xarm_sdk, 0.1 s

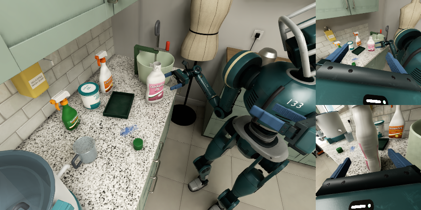R 256 -501 120, 98 -3 -17, -3 -100 0, 110. L 348 73 457, 2 -99 -16, -95 3 -30, 110. Camera 757 191 744, -39 -60 -69, -87 48 8
right.set_servo_cartesian([256.4, -500.6, 119.9, 179.4, -80.0, -1.2])
right.set_gripper_position(850)
left.set_servo_cartesian([347.5, 72.6, 457.1, -117.9, -70.4, -152.6])
left.set_gripper_position(850)

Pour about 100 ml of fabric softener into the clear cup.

right.set_servo_cartesian([260.8, -501.8, 117.9, 179.5, -79.9, -1.3])
